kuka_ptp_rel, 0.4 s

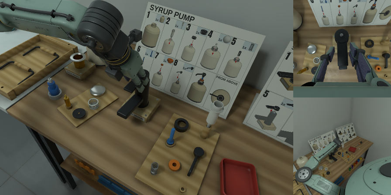R joints -40 108 74 113 -85 -93 99, 734 -135 174, 46 5 -88, 10 -99 0, 44. Torso joints 619. Camera 384 -428 589, 56 39 -73, 62 -78 5

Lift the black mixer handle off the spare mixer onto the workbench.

PTP_REL {A1 -0.04, A2 -0.03, A3 0.01, A4 -0.01, A5 0.04, A6 0.02, A7 0.10}
GRIP(0.0)
